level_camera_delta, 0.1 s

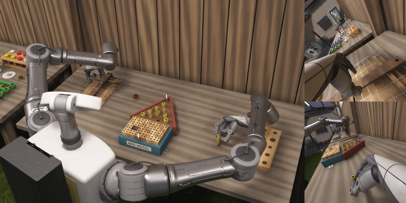R 242 1140 1248, -63 67 -39, -49 5 87, 2, tips 18 38 122, 19 64 124, 7 48 68, -11 47 60. L -348 1117 1697, 0 100 0, 95 0 -32, 25, tips 14 -22 134, 17 -79 136, 6 -47 80, -11 -44 71. Base. Camera 1188, -3 60 80, 100 4 0

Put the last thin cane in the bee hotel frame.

R499501500500500500499t500500500i500501500m500500500r500499500 L500500500500500500501t500500501i500500500m500500500r500500500
